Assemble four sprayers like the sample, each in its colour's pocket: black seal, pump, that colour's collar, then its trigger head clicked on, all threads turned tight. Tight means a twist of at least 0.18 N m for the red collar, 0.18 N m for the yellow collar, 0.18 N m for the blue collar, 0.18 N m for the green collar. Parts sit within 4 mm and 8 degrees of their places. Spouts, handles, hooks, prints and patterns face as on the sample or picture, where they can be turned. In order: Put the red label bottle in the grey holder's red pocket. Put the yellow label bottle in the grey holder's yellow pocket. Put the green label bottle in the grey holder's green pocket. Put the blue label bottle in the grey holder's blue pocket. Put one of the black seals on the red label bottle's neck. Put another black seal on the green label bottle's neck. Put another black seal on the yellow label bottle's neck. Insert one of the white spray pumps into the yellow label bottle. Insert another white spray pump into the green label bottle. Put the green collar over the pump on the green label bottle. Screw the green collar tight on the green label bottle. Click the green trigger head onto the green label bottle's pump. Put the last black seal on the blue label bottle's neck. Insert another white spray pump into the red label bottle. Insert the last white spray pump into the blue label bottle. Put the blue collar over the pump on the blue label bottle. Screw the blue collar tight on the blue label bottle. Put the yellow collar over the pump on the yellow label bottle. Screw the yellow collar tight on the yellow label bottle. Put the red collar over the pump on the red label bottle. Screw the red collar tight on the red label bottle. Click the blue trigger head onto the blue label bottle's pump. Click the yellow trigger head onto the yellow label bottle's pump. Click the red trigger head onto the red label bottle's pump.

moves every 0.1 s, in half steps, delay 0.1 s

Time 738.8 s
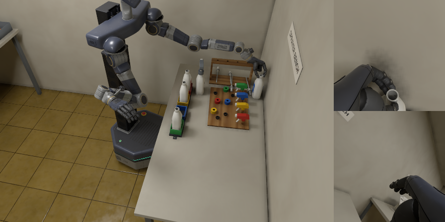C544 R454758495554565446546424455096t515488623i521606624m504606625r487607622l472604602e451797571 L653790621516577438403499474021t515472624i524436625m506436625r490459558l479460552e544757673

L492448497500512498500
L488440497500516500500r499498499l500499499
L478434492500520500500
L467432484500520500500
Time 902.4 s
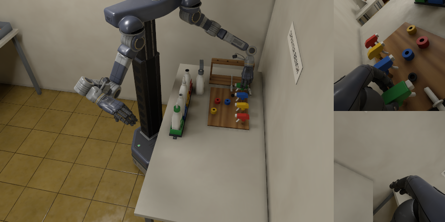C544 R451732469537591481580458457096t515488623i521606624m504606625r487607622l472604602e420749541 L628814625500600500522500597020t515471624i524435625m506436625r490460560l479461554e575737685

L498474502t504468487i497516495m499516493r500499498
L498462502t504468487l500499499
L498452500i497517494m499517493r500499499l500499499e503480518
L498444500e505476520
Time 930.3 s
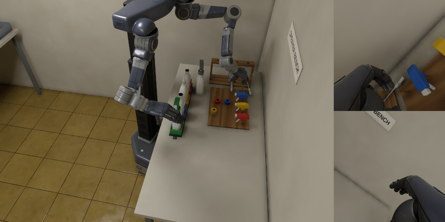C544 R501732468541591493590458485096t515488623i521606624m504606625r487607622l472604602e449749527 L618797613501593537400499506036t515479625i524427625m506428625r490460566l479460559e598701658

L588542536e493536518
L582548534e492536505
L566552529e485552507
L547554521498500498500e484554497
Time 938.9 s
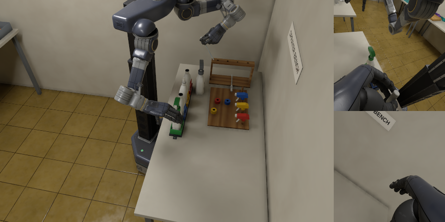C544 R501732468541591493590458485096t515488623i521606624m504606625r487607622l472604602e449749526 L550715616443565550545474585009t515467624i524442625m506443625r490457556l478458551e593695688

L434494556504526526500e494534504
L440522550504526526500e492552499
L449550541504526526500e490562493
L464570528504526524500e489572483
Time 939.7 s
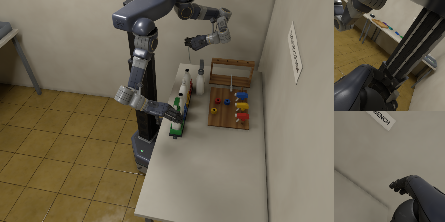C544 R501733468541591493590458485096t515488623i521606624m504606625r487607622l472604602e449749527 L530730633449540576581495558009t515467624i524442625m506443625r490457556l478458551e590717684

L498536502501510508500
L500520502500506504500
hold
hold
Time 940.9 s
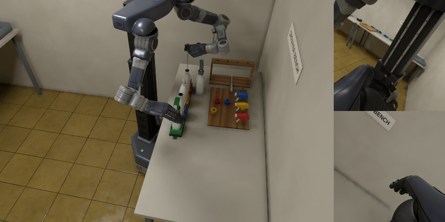C544 R501732468541591493590458485096t515488623i521606624m504606625r487607622l472604602e449749527 L531739633451538579586506551009t515467624i524442625m506443625r490457556l478458551e587725681

hold
L500500502
L500504502e506488498
L500508502t501492498i499502500m500506498e508484499
L498512502e508486499
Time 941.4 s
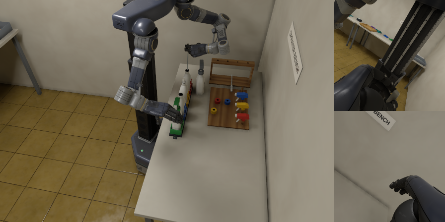C544 R501732468541591493590458485096t515488623i521606624m504606625r487607622l472604602e449749527 L531740633452538579586506550009t515467624i524442625m506443625r490457556l478458551e588724680

L498514502e506490498
L500516504e502496498
L500516502500500500500e498504500
L500512502t497493498m499505497e498504500
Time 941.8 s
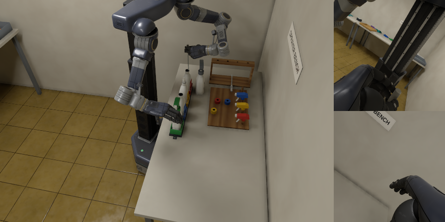C544 R501732468541591493590458485096t515488623i521606624m504606625r487607622l472604602e449749527 L531742633452538579586506550009t517467624i524441626m507444625r490457556l478458551e589722680

Le500502502
hold
hold
L504496506
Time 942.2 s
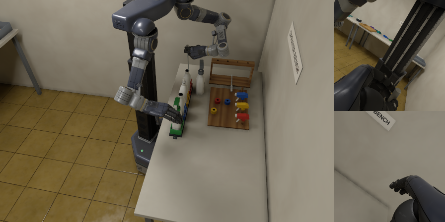C544 R501733468541591493590458485096t515488623i521606624m504606625r487607622l472604602e449749527 L531742632451537579586507550009t517466624i524440626m507443625r490457556l478458551e589722680

L504484506
L502478506498498498500
L498478504t499496499i500502499m500504498
L498486504r500501501l500500501
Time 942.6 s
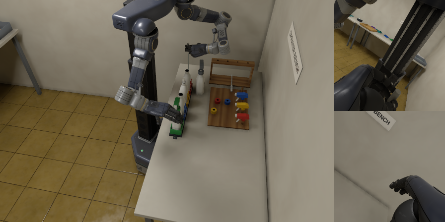C544 R502733468541591493590458485096t515488623i521606624m504606625r487607622l472604602e449749527 L532739633451539578586506551009t515466624i523441626m506444625r490457556l478458551e589721681

hold
Lm500504499r500501502l501501501
hold
hold
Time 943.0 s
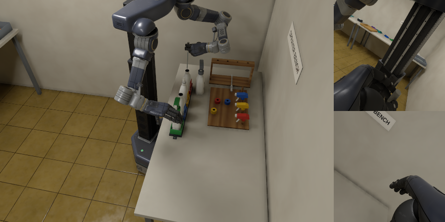C544 R501732468541591493590458485096t515488623i521606624m504606625r487607622l472604602e449749527 L532738633451539578586506551009t515467624i524441625m507444625r490458558l478459552e589720681

hold
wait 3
L498506502500500496500
L496510500498500494500
L496510500498500494500
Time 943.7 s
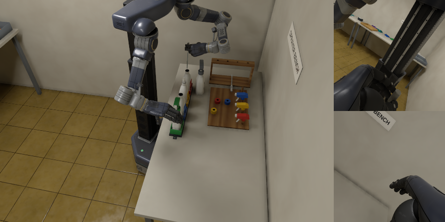C544 R501732468541591493590458485096t515488623i521606624m504606625r487607622l472604602e449749527 L532739633452539578586504551009t515467624i524441625m507444625r490458558l479459553e589720681

L498510502
L500512502500500500500e502498498
L500514502
L500516504
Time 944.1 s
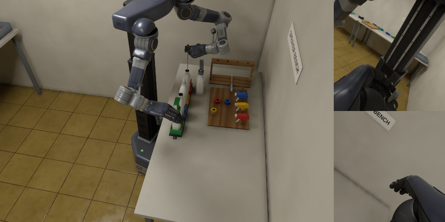C544 R501733468541591493590458485096t515488623i521606624m504606625r487607622l472604602e449749527 L531742633452540578586503551009t515467624i524441625m507444625r490458558l479459553e590720680

L498516504
hold
hold
L500500502
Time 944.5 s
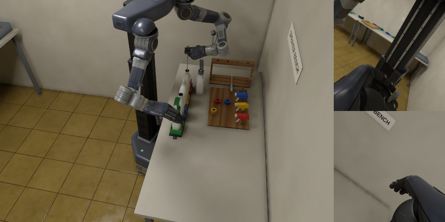C544 R501732468541591493590458485096t515488623i521606624m504606625r487607622l472604602e449749527 L531744633452540578586503551009t515467624i524441625m507444625r490458558l479459553e589721680

hold
L500502502t500493498m499505498
L500516502t500491497i500502499m499506497r500499499
L500534502500500502500r500499498l500499499
L500550502t500490497i500503499
L500562502l500499499e491520491
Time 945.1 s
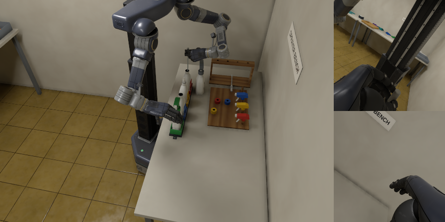C544 R501732468541591493590458485096t515488623i521606624m504606625r487607622l472604602e449749527 L532750633452540578586504551009t515467624i524441625m506444625r490457557l478459552e588723680

L500568502i499504499m499506497e493518489
L500570502t500489497m499507497
L500564502t500488497
L498556504t501486496i499505499m500508497r500499499
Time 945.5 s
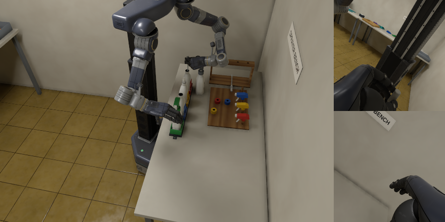C544 R501733468541591493590458485096t515488623i521606624m504606625r487607622l472604602e449749527 L532765633452539578586504551008t515467624i524442625m506444625r490457557l478458551e586729679

L498548502
L500542502m500508496
L500536502t500487496e497508488
L498532502
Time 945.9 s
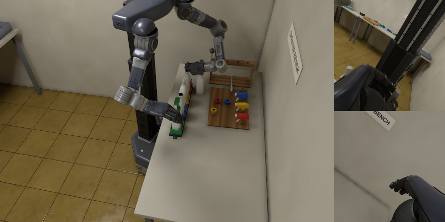C544 R501732468541591493590458485096t515488623i521606624m504606625r487607622l472604602e449749527 L532775633452540578586504551008t515466624i524442625m506445625r490457556l478458551e583733677

L500528502
L500524502
L500518504
L498514502
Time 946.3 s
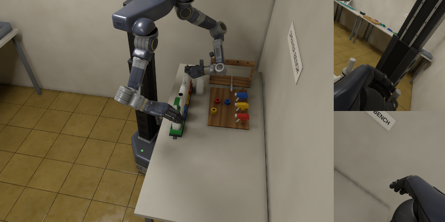C544 R501733468541591493590458485096t515488623i521606624m504606625r487607622l472604602e449749527 L532781633452540578586504551008t515466624i524442625m507445625r490457556l478458551e582735675

L498510502
L500510502
L502510502500500498500
hold
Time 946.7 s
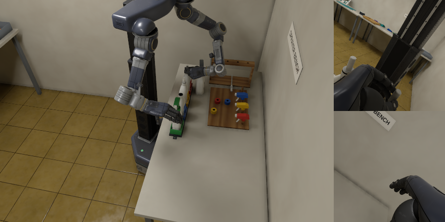C544 R501732468541591493590458485096t515488623i521606624m504606625r487607622l472604602e449749527 L531782633452539578586504551008t516467624i524442625m507445624r490457556l478458551e582736674

hold
L500506502t499493498i500502499m499504498
Lt499500500i500501500m500501500
L500504502t500502500i500498500m500498500
L502500502t500503500i500497500m500497500
L507494492t500503500i500496500m500496500
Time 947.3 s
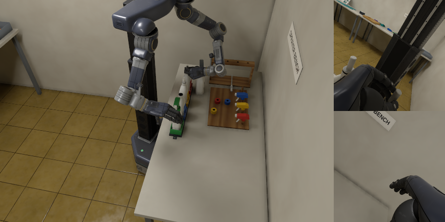C544 R501733468541591493590458485096t515488623i521606624m504606625r487607622l472604602e449749527 L532782632452539578586504551011t516469625i524441626m507443625r490457556l478458551e582736674

L513488481t500507500i500492500m500489500r500501502l500501501
L518482469500500496500t500504500r500502505l501502505e514486473
L523478461500498494500m499493501r500501504l500501503e518480467
L530472450503494486500r500503504l501502503e522474465
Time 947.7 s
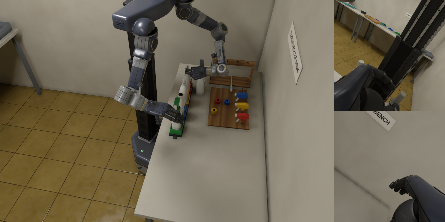C544 R501732468541591493590458485096t515488623i521606624m504606625r487607622l472604602e449749527 L535779627453541578586502551026t516474624i524433625m507433625r490458559l478460554e584734671

L536466440504490476500r500502504l501502503e527466464
L545464435504486472500e527460464
L551462431506482470500l500500502e527454462
L555464436506480470500r500500502l500500501e524452468
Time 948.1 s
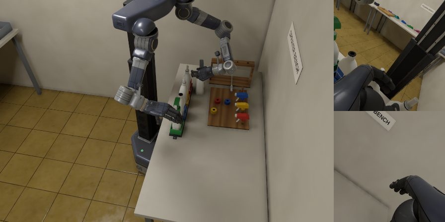C544 R501732468541591493590458485096t515488623i521606624m504606625r487607622l472604602e449749527 L543773615454545576581488557027t516474624i524432625m506432626r490460563l479462557e589727663

L558470442504478470500l500500501e522450473
L566476450504476470500l500500501
L571482461502474472500r500499501
L572490473502472474500l500499501
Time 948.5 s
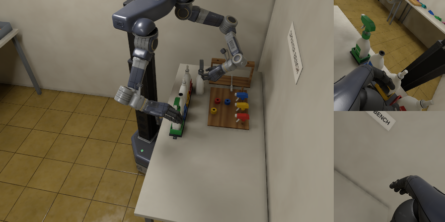C544 R501733468541591493590458485096t515488623i521606624m504606625r487607622l472604602e449749527 L558766599452554569563466570027t516474624i524432625m506432626r490460565l478462559e594717657

L575498485502472474500e511466509
L574504497502472474500
L570510507502472476500
L563518516500472476500
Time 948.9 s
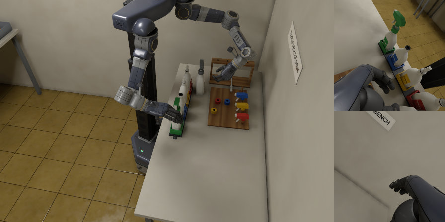C544 R501733468541591493590458485096t515488623i521606624m504606625r487607622l472604602e449749527 L575767596450562560539455580027t516474624i524432625m506432626r490460566l478461560e596710659

L556524524500470476500
L548530531500470478500
L542536535498470478500e494496556
L534538536498470478500e490498559
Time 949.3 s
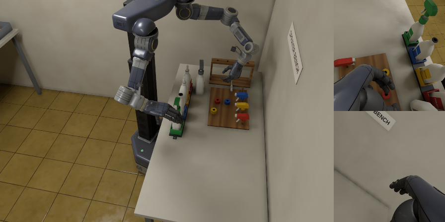C544 R501732468541591493590458485096t515488623i521606624m504606625r487607622l472604602e449749527 L587773601449571548511450586027t516474624i524432625m506432626r490459566l478461560e596708670

L530538536500470478500e486500559
L526538536498470478500e484502555
L524538536498470478500e482502555
L521538538497468480500e480502551
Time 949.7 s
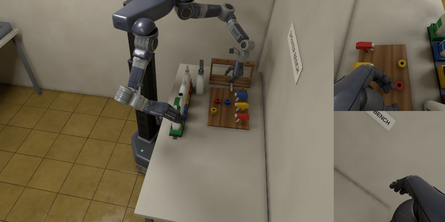C544 R501732468541591493590458485096t515488623i521606624m504606625r487607622l472604602e449749527 L594782608452580535482452586027t516474624i524432625m506432626r490459566l478461560e593708683

L520538535497468480500
L520536535498470478500
L520536533498470478500
L520536533497468480500
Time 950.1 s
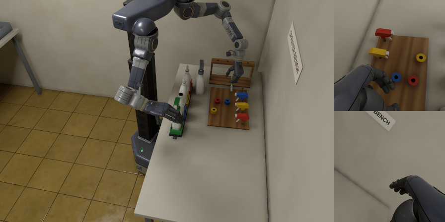C544 R501732468541591493590458485096t515488623i521606624m504606625r487607622l472604602e449749527 L599791615458588523455458579027t516474624i524432625m506432626r490459566l478461560e588709694

L518534533497468480500
L516534531497468480500
L516534531497468480500
L516532531498470478500
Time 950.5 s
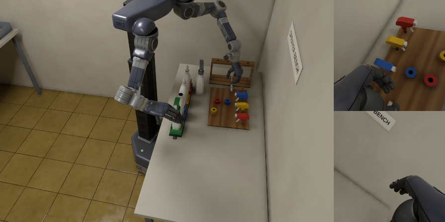C544 R501732468541591493590458485096t515488623i521606624m504606625r487607622l472604602e449749527 L604799621468594512431468565027t516474624i524432625m506432626r490459566l478461560e583711702

L516532529498470478500
L516532529497468480500
L516532529495468480500
L514530527498468478500
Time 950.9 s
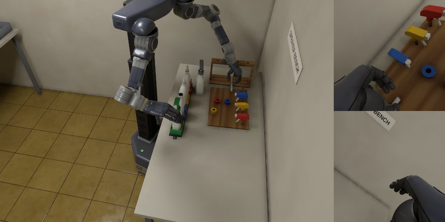C544 R501732468541591493590458485096t515488623i521606624m504606625r487607622l472604602e449749527 L608807627481598503414482547027t516474624i524432625m506432626r490459566l478461560e573720708

L512530525497470480500
L512526523497474482500e448552500
L511522521499478484500
L507518515499482488500
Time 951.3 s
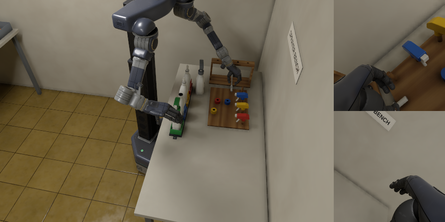C544 R501732468541591493590458485096t515488623i521606624m504606625r487607622l472604602e449749527 L611813632495600499404496527027t516474624i524432625m506432626r490459566l478461560e560734710

L505514510499486492500
L501506508500494494500
hold
L500500500500500500500
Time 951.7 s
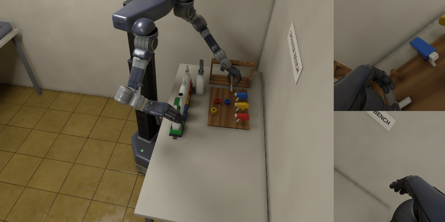C544 R501732468541591493590458485096t515488623i521606624m504606625r487607622l472604602e449749527 L612815634501600498402501519027t516474624i524432625m506432626r490459566l478461560e554740708

L500500500
L498502502
L496510500
L496522500500498502500
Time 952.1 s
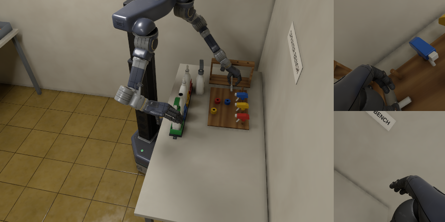C544 R501732468541591493590458485096t515488623i521606624m504606625r487607622l472604602e449749527 L613816634501600498402501519027t516474624i524432625m506432626r490459566l478461560e554740708

L496534500
L496538500
L496536500
L498532502
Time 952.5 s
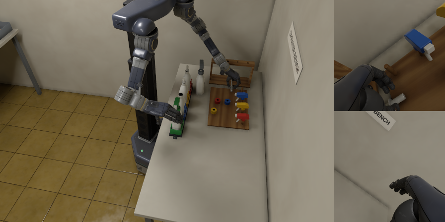C544 R501732468541591493590458485096t515488623i521606624m504606625r487607622l472604602e449749527 L612824634500600498402500518027t516474624i524432625m506432626r490459566l478461560e552743706

L498526502
L500518502500498500500e505504490
L500508500e506500494
L500502502e502500498
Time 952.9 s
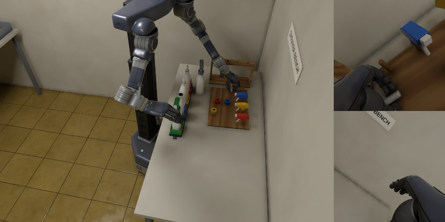C544 R501732468541591493590458485096t515488623i521606624m504606625r487607622l472604602e449749527 L612829634500600498402500518027t516474624i524432625m506432626r490459566l478461560e552745703

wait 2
Lt499495500i500505500m500506500
hold
Lt500495500i500506500m500506500
Lt500496500i500506500m500506500
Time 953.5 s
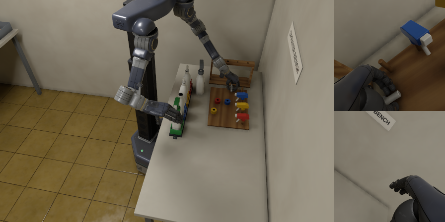C544 R501732468541591493590458485096t515488623i521606624m504606625r487607622l472604602e449749527 L612829634500600498402500518019t515471624i524436626m506436626r490459566l478461560e552745703

Lt500496500i500506500m500506500
Lt500496500i500506500m500506500
Lt500500499i500506500m500501500
Lt500495498i499502499m500502498
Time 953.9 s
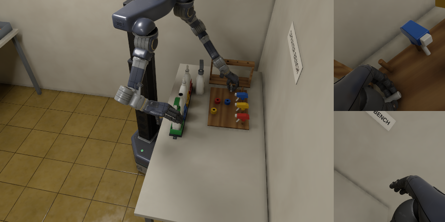C544 R501732468541591493590458485096t515488623i521606624m504606625r487607622l472604602e449749527 L612829634500600498402500518011t515468625i524442626m507442626r490459566l478461560e552745703

Lt501490497i499503498m499504497r500500498l501500498
Lt502488497r500500497
Lt501490498l501500497
Li499504499r500500497
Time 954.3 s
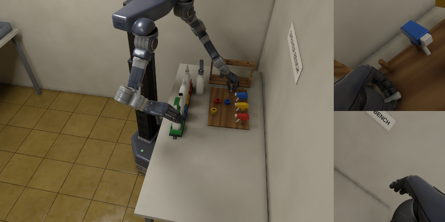C544 R501732468541591493590458485096t515488623i521606624m504606625r487607622l472604602e449749527 L612829634500600498402500518009t515467624i524443625m506442625r490459564l479461558e552745703

Lm500505498r500500497l501500498
Li499505498r500500497l500500498
hold
L498494500r500500497l500500498
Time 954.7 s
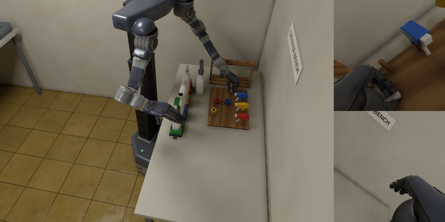C544 R501732468541591493590458485096t515488623i521606624m504606625r487607622l472604602e449749527 L612829634500600498402500518009t515467625i524442626m506442625r490460561l479461555e552745703

L498486496
L495478492500502502500m500504499r500499497l500499498
L489472487500504506500
L483466487499508508500
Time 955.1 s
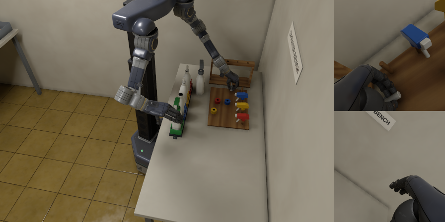C544 R501732468541591493590458485096t515488623i521606624m504606625r487607622l472604602e449749527 L611826632499600498402499518009t515467625i524443625m506442625r491460558l479460553e553744704

L477460484497510512500i499504499r499499499l500499499
L469454484497512516500
L465448482497516518500
L461442479495518520500r500499499l500499499
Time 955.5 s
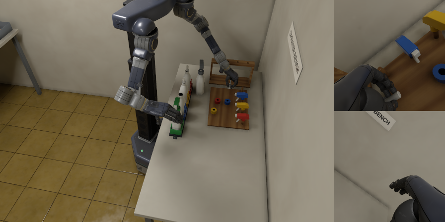C544 R501732468541591493590458485096t515488623i521606624m504606625r487607622l472604602e449749527 L606818629490599497404491525009t515467625i524442625m506442626r490458557l478459552e557739707

L458438475494518524500e545446513
L454434475494520526500e548442507
L452432473492522526500e542442505
L452432473490522527500
